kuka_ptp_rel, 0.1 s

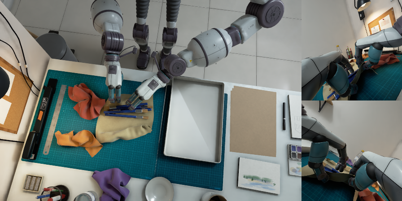R joints 9 13 -18 113 -16 -36 27, 639 -109 58, 54 5 -84, 83 9 55, 0, tips 21 51 151, 29 67 154, 6 65 153. L joints 41 37 -62 103 -7 -21 70, 633 -37 42, 29 -50 -81, -80 33 -50, 40, tips 21 -27 153, 30 -88 154, 6 -88 154. Torso joints 529. Base. Camera 924 78 1038, -29 -3 -96, -14 99 1

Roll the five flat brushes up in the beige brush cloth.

L: PTP_REL {A1 -1.15, A2 -0.26, A3 1.11, A4 0.90, A5 -1.61, A6 -1.97, A7 -0.11}
L: GRIP(40.3)
